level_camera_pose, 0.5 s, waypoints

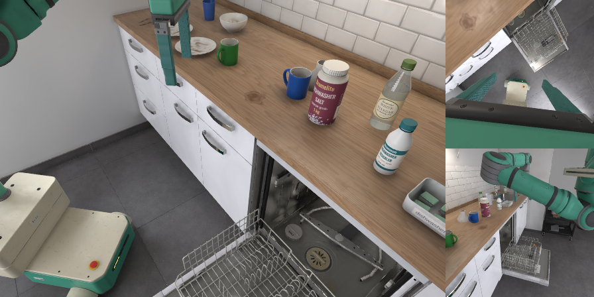R -108 325 635, 0 100 0, -16 0 -99, 128. Camera 1511, 0 69 72, 100 1 0
R473581409500600500484500401128

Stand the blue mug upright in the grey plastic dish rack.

R477582412502600499482499402119
